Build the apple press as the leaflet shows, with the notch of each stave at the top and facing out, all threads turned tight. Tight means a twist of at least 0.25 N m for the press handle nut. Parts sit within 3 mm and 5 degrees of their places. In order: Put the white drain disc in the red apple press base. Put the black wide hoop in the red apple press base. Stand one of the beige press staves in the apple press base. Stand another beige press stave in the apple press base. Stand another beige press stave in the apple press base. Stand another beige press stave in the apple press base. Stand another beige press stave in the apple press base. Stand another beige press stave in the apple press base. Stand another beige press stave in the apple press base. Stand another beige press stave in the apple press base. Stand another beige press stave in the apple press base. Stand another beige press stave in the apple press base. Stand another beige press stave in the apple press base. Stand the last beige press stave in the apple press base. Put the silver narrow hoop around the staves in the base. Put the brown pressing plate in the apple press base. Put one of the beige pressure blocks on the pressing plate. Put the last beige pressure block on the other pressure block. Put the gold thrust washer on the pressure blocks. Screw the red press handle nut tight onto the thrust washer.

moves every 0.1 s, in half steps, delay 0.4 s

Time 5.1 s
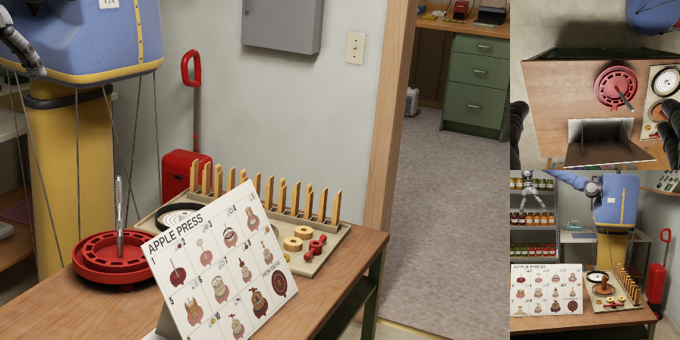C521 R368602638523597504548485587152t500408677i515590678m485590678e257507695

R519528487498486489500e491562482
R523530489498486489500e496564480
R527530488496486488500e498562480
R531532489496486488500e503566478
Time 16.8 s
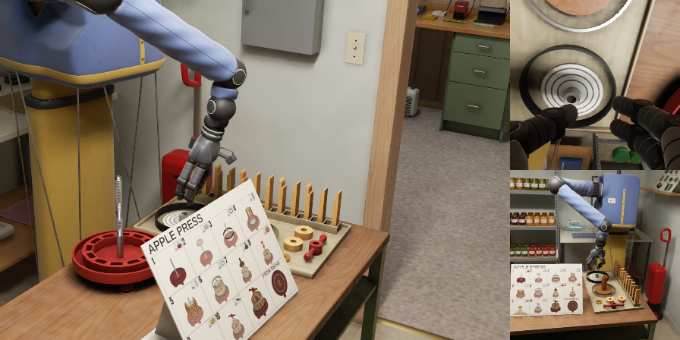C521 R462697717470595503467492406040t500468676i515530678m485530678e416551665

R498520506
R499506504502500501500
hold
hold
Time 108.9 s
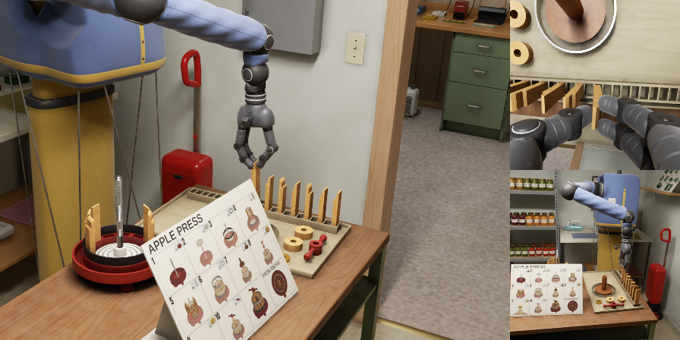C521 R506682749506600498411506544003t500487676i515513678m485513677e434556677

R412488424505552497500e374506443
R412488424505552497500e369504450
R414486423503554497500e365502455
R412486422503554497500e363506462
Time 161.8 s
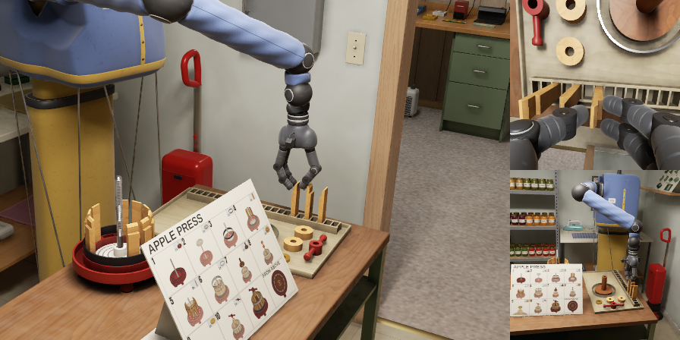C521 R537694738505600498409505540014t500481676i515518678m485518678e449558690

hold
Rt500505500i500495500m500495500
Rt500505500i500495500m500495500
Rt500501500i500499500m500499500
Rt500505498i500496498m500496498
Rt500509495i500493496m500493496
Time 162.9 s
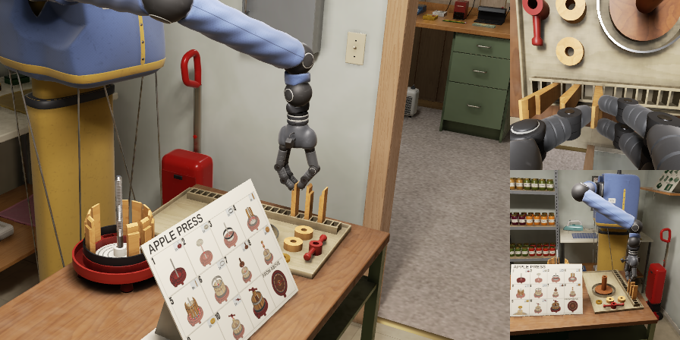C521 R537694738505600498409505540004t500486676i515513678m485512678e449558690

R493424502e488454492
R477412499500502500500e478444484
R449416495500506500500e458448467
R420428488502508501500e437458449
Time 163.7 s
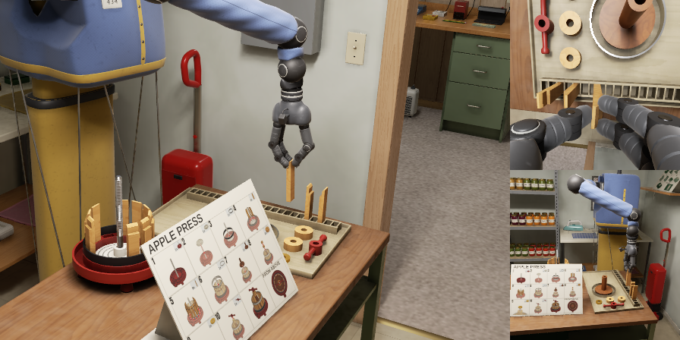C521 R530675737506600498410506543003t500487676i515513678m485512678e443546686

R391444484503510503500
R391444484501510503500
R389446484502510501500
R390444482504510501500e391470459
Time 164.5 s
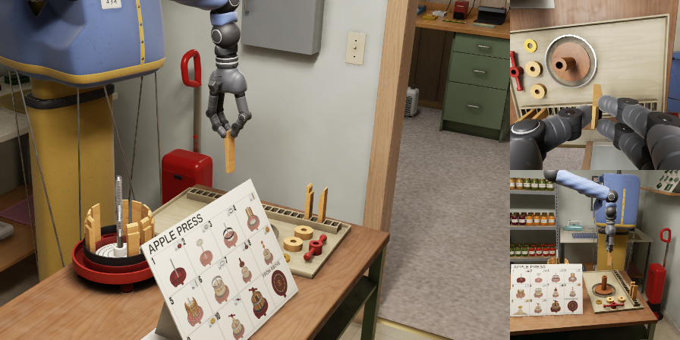C521 R485652729507600500416506554003t500487676i515513678m485512678e405531663

R397442461504510501500e357482479
R399442455504512501500e353490484
R406444447501512503500e356496489
R412444436501512503500e355502498
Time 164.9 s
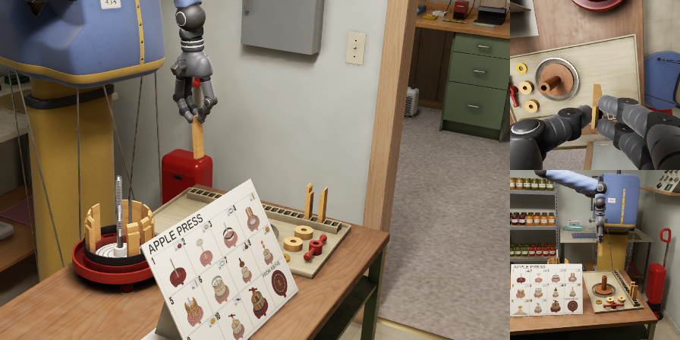C521 R463641723508600501421506561003t500487676i515513678m485512678e381525656

R421446429501510503500
R426448418502510501500
R431460411502510501500
R432478407502510501500e379536514
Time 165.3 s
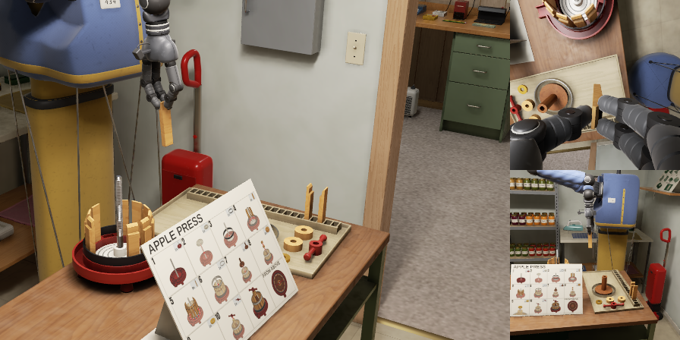C521 R442629713509600502426505567003t500487676i515513678m485512678e351522653

R435504413501510503500e396534515
R440532421499510502500e409542514
R451558433500510500500
R463578447500510500500
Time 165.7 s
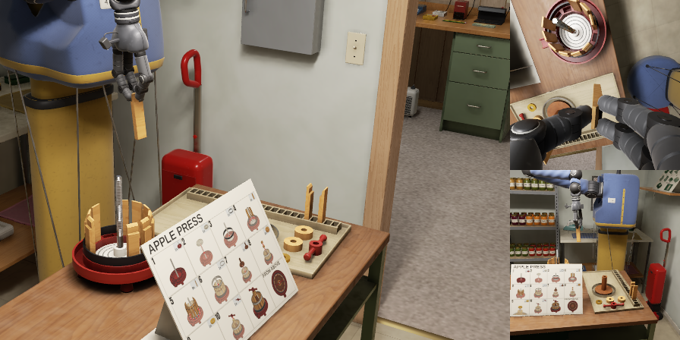C521 R427620695509599503431504572003t500487676i515513678m485512678e322526654

R471590461500508500500
R480594472498508499500
R485594482498508499500e478538501
R489594490498508499500
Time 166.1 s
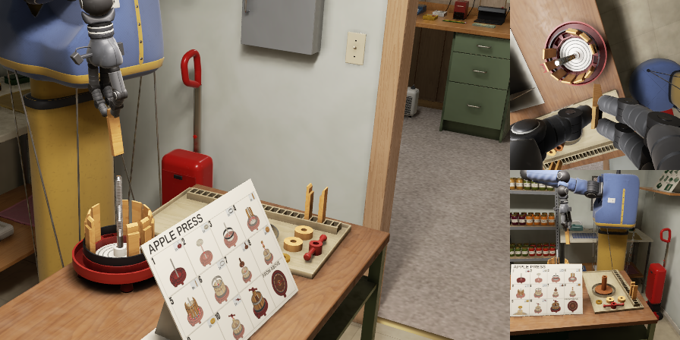C521 R416628679510599504436503577003t500487676i515513678m485512678e304535657

R492592493498506499500
R495592496501506498500
R496584499501506498500
R497572501e503522497
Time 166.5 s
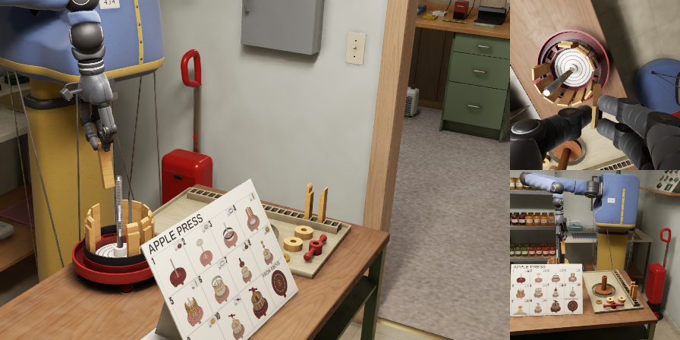C521 R412648673510599504441502580003t500487676i515513678m485512678e299544657

R499550502
R499522504
hold
hold
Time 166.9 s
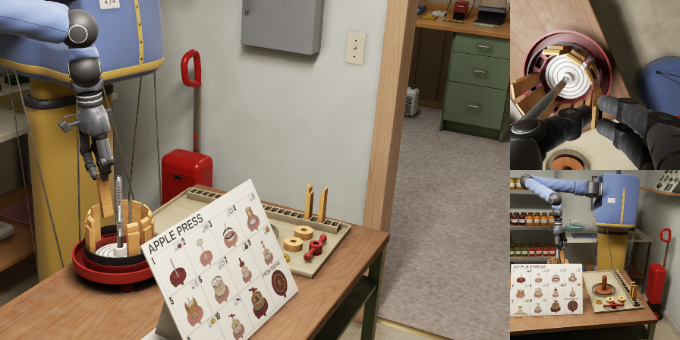C521 R411667672510599504444502583003t500487676i515513678m485512678e300551656

hold
R501496503500502500500
hold
R499498502499498497500
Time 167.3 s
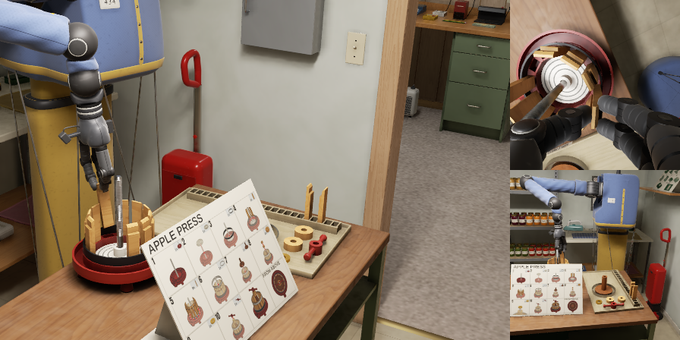C521 R411672672511599504444503583003t500487676i515513678m485512678e301552655

R497500503500496494500
R495510503
R497522503
R499526502e498522499
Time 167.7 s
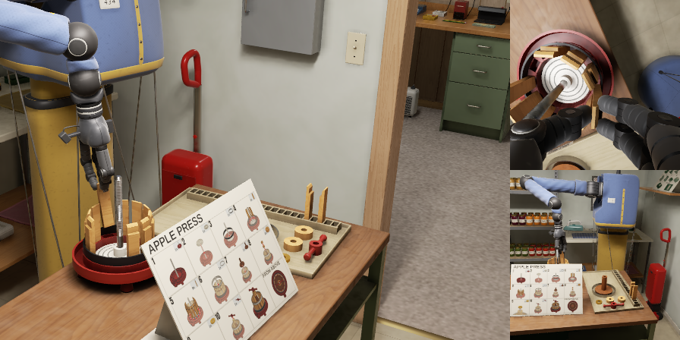C521 R411672672511599504445503583003t500487676i515513678m485512678e301552655

R499522504e496522501
R499510504e489518502
Re491512503
hold
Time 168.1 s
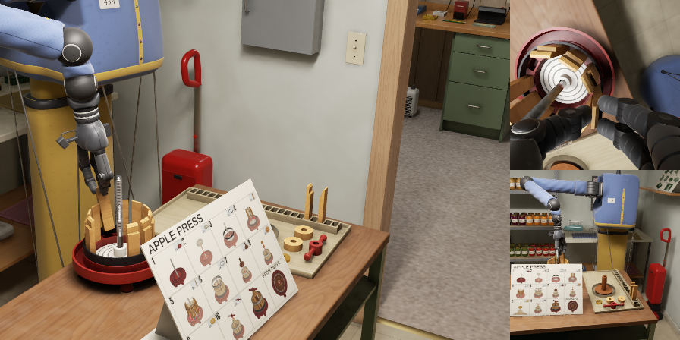C521 R410676672513599505443504582003t500487676i515513678m485512678e298554656

hold
hold
hold
hold
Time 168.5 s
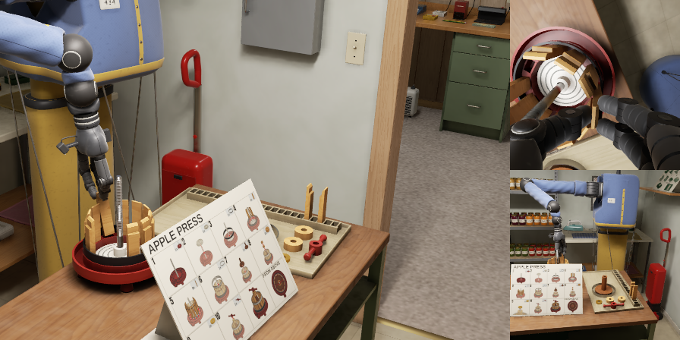C521 R410678672513599504443504582003t500487676i515513678m485512678e298558656

R499496502
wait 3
R501502504
R501506504498500499500
R499506504
R499502502
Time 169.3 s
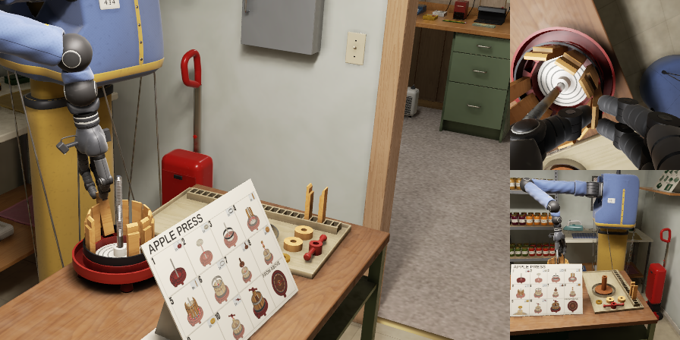C521 R410678672513599504443504582003t500487676i515513678m485512678e298558656

R497498501
R497496501499500502500
R505498504497500508500
R515500505496500511500
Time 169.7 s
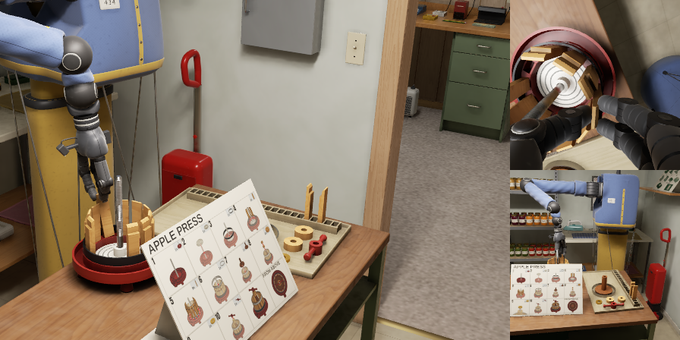C521 R410679672514599504443505582003t500487676i515513678m485512678e298558656

R521502507493498515500
R518502508492500512500
R510500508
R503496505497500503500
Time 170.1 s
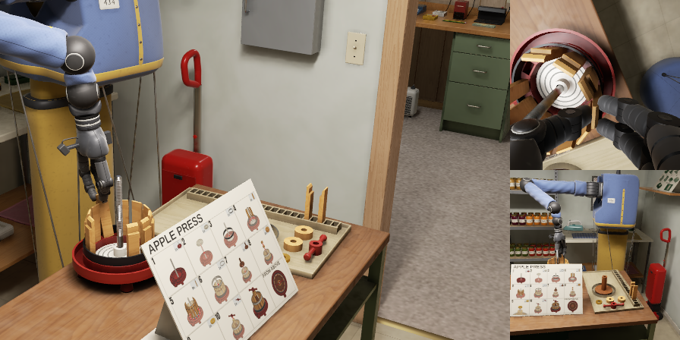C521 R410680672511599503443504582003t500487676i515513678m485512678e300558655

hold
hold
R499506504497500497500
R500514506491500495500
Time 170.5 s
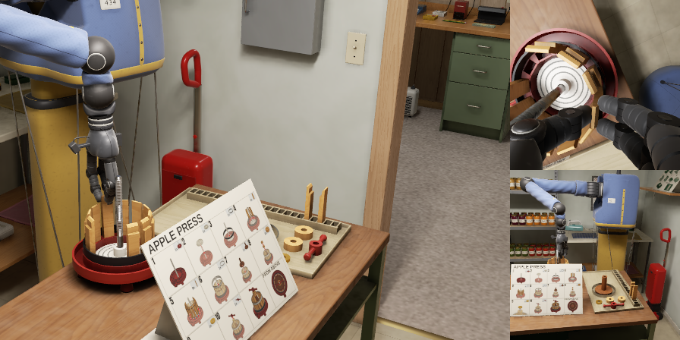C521 R413681673504600499443503582003t500487676i515513678m485512678e312555651

R498518506489500494500e493510502
R500514506491500495500e491504501
R501510504495500496500
R501508504
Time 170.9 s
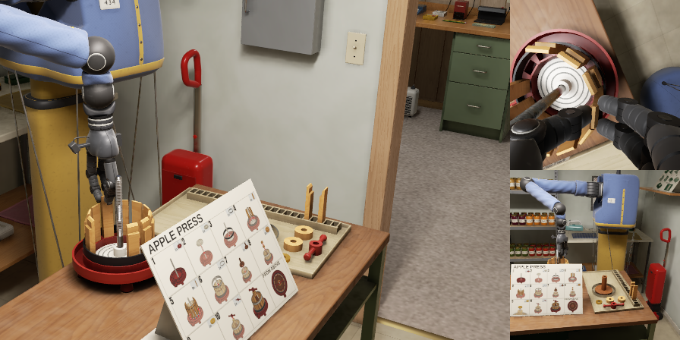C521 R413681673505600497443505582003t500487676i515513678m485512678e312556651

R501506504
R499500502498500499500
R499500502
hold
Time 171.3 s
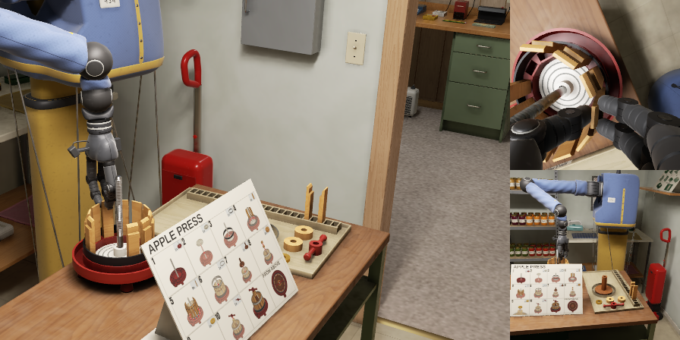C521 R413685673507599492443511582003t500487676i515513678m485512678e312556651

Rt500508496i500494498m500494498
Rt500503499i500498500m500498500
Rt500499500i500501500m500501500
Rt500498500i500502500m500502500
Rt500497500i500504500m500504500
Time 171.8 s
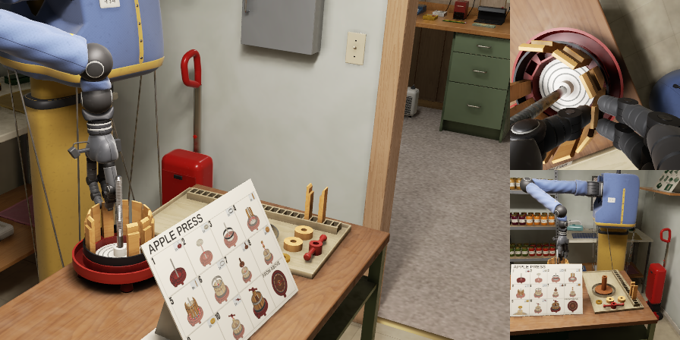C521 R413685673508599492443511582003t500486676i515512677m485512678e313557651

Ri500504500m500504500
Rt500498500i500504501m500504501
Ri500505501m500502500
hold
Ri500505502
R499494504i500505502
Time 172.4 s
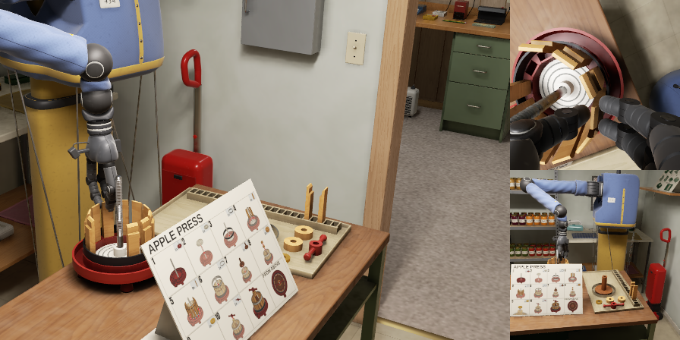C521 R413685673508599491443511582010t500482677i515514676m485516678e313557651

R499466504
R506440506500498500500t500499500i500501501
R539438522500496500500i500499500
R576458538502492501500i500498500e584470484
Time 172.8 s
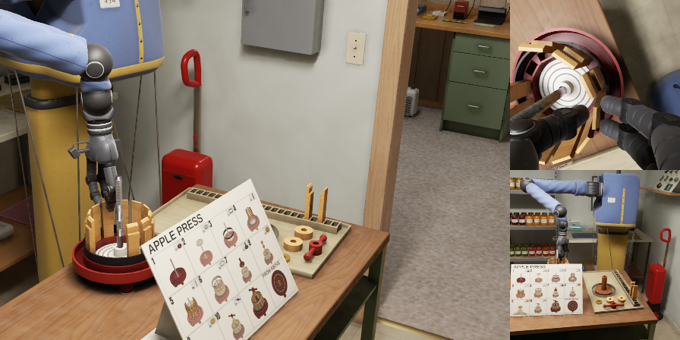C521 R413685673508599491443511582012t500482677i515516677m485517678e313557651

R604482550501490503500e623472478
R613496553501488503500m500501501e639482483
R612504555503488503500e639492490
R611504554504488501500e630496497
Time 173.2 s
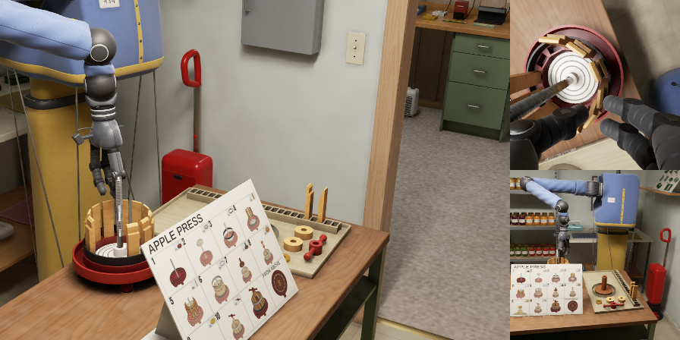C521 R416677674508599492442512581015t500481677i515519678m485517678e313554651

R608504555502488501500e630500504
R608504555502486501500e628498509
R612502555502486501500
R612506555502486501500
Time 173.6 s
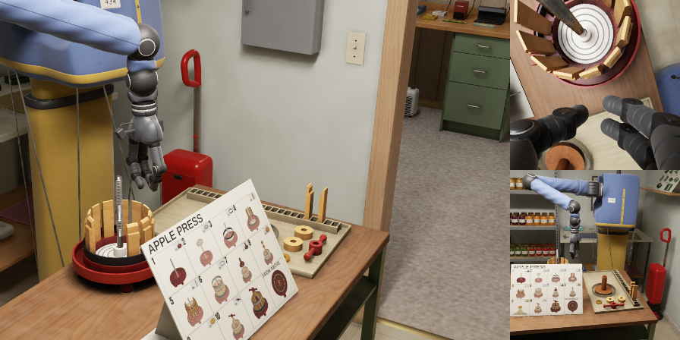C521 R441676686506600494435509575015t500481677i515518678m485518678e343549648

R612506555501484503500
R612504555501484503500e619504534
R611504554502486501500e612502538
R609502553500486500500
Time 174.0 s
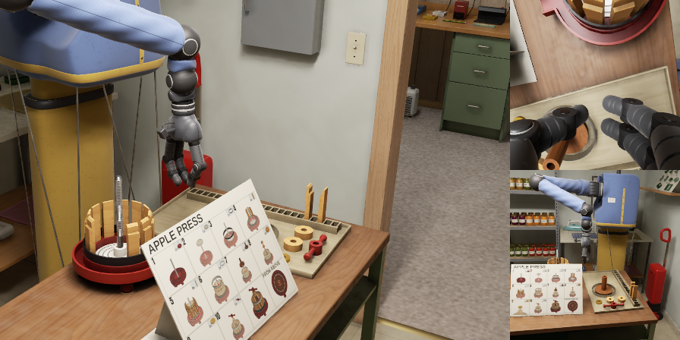C521 R464677697505600496428506569015t500481677i515518678m485518679e371548650

R611502554500486500500
R612506555502486501500
R612504555502486501500
R611504554499486502500e602510562
